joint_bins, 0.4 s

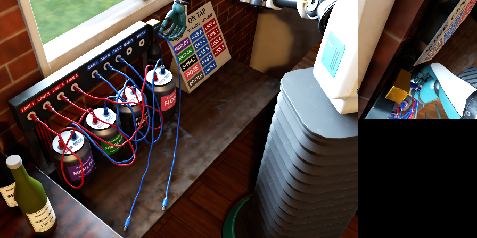R joints 16 66 54 -92 82 -68, 461 -559 294, 73 53 -42, -38 -20 -90, 19, tips 15 30 124, 21 64 125, 4 65 125, -12 65 122, -28 65 109. Torso joints 452. Base. Camera 668 773 1187, -14 -68 -72, -98 19 1

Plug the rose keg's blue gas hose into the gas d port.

74 164 149 184 109 126 61 128 129 128 128 128 128 128 128 128 128 127 128 128 128 128 128 128 128 128
